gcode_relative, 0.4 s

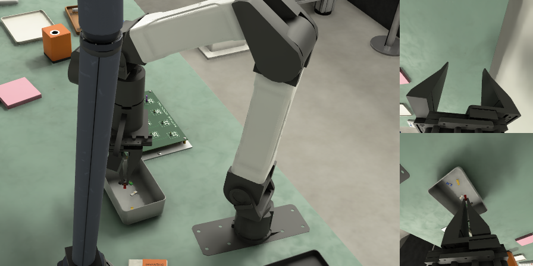R 186 -109 903, 2 1 -100, 26 97 2, 5. L 399 297 962, -6 -1 -100, 2 100 -1, 75. Camera -560 86 1640, 71 -31 -63, -34 -94 8

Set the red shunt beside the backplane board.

T1 G91 G1 X39.0 Y-40.2 Z25.9 A0.0 B-0.3 C21.7 S3.5
